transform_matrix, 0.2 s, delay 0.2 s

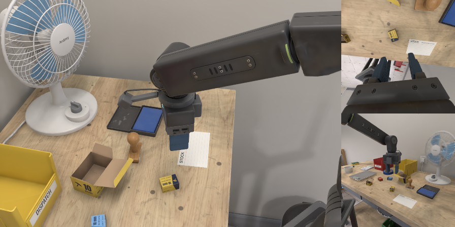R 329 137 157, 0 0 -100, 90 -43 0, 47. Camera -88 435 664, 62 -42 -66, -57 -82 -1
matrix: 0.432 0.902 0.002 0.329 0.902 -0.432 -0.005 0.137 -0.003 0.004 -1.000 0.157; gripper: 0.047

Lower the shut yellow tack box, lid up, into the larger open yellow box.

matrix: 0.289 0.957 0.003 0.325 0.957 -0.289 0.003 0.160 0.003 0.002 -1.000 0.079
